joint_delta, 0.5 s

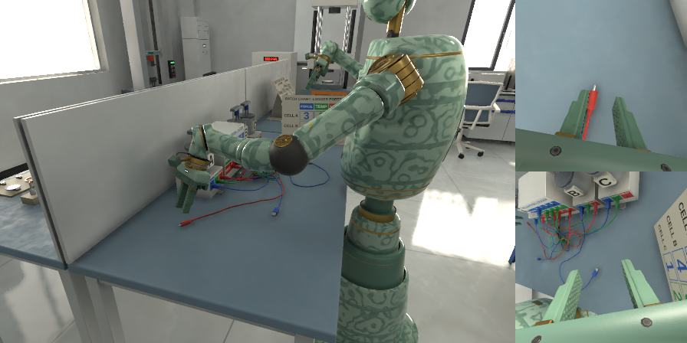R joints -15 68 51 106 -111 121 141, 353 -458 314, 35 55 -75, 26 -83 -49, 50. L joints 56 41 -56 76 70 -105 120, 570 391 59, 22 35 -91, 86 -52 1, 30. Torso joints 386. Base. Camera 134 1039 499, 28 -87 -40, -95 -31 1

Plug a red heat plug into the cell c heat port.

L492501498501491509504495 B500500500
